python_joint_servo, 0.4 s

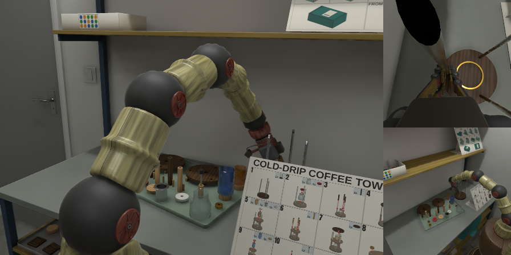R joints 20 41 24 60 -39 54 104, 703 -396 884, -8 -51 -86, -98 18 -2, 8. Torso joints 186. Base. Camera -361 -225 1397, 94 17 -28, 19 -98 2
arm.servo_j([0.354, 0.724, 0.426, 1.045, -0.675, 0.938, 1.811])
arm.gripper.move(0.008)
torso.move(0.186)
base.move(0.000, 0.000, 0.000)

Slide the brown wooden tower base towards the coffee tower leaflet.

arm.servo_j([0.353, 0.626, 0.485, 1.153, -0.703, 0.898, 1.859])
arm.gripper.move(0.000)
